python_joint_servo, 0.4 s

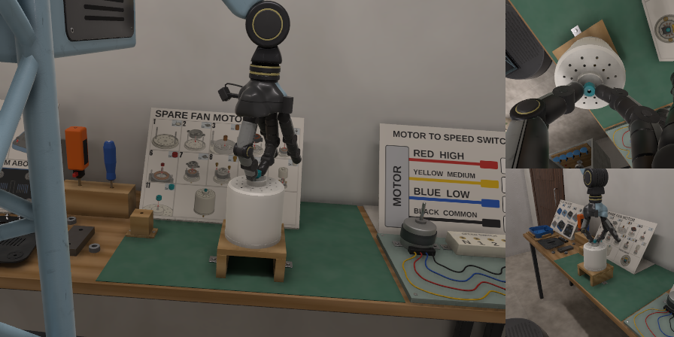R joints -15 67 -49 117 -98 -44 120, 564 -233 1006, -1 0 -100, 87 -49 -1, 14, tips 0 -20 176, 30 111 168, 0 17 178, -30 111 168. Torso joints 797. Base. Camera -286 -278 1285, 95 6 -32, 9 -99 6
arm.servo_j([-0.263, 1.162, -0.854, 2.034, -1.711, -0.776, 2.103])
arm.gripper.move(0.014)
arm.move_thumb(0.000, -0.020, 0.176)
arm.move_index(0.030, 0.111, 0.168)
arm.move_middle(0.000, 0.017, 0.178)
arm.move_ring(-0.030, 0.111, 0.168)
torso.move(0.797)
base.move(0.000, 0.000, 0.000)

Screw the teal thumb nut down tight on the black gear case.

arm.servo_j([-0.262, 1.162, -0.854, 2.034, -1.712, -0.777, 2.101])
arm.gripper.move(0.015)
arm.move_thumb(0.000, -0.021, 0.176)
arm.move_middle(0.000, 0.018, 0.178)
arm.move_ring(-0.030, 0.112, 0.168)
